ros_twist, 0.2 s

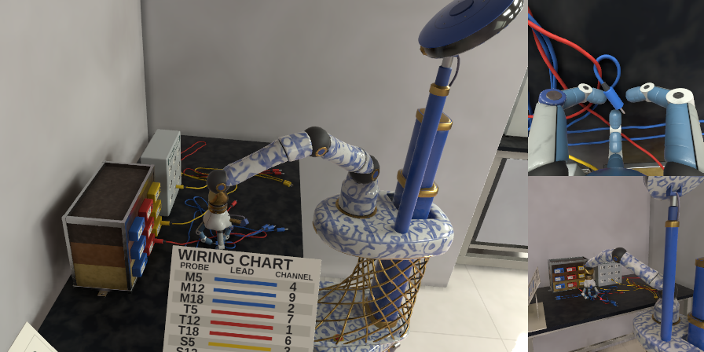R 612 193 0, 1 -2 -100, 77 63 0, 30, tips 0 -23 131, 21 12 133, -20 10 132. Base. Camera 710 1411 990, -17 -85 -50, -99 15 7

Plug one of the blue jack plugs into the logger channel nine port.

twist: {linear: {x: -0.001, y: -0.001, z: 0.032}, angular: {x: 0.00, y: 0.00, z: -0.02}}
gripper: {position: 0.027}
thumb: {thumb_x: 0.000, thumb_y: 0.028, thumb_z: -0.003}
index: {index_x: -0.021, index_y: -0.011, index_z: -0.005}
middle: {middle_x: 0.014, middle_y: -0.003, middle_z: 0.000}
cmd_vel: {linear: {x: 0.000, y: 0.000}, angular: {z: 0.00}}
